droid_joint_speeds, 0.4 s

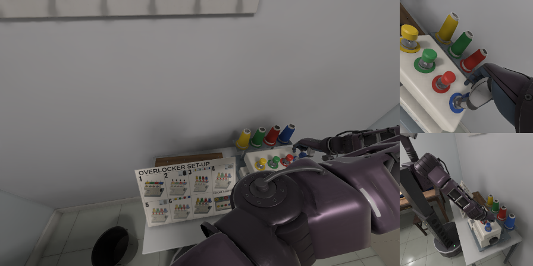R joints 56 129 -124 86 23 29 70, 36 -620 251, 0 0 -100, 91 -41 0, 20, tips 12 16 104, 13 61 105, 5 36 62, -8 34 55, -18 33 50. Torso joints 769. Base. Head -45 46. Camera 104 -61 752, 49 -49 -72, -71 -71 0

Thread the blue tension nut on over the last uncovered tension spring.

[0.15, -0.09, -0.20, -0.49, -0.09, 0.37, 0.10, 0.78, 0.000, -0.002, 0.000, 0.000, 0.000, 0.000, 0.000, 0.000, 0.000, 0.000, 0.000, 0.000, 0.000, 0.000, 0.000, -0.004, 0.000, 0.000, 0.005, 0.00, 0.00]
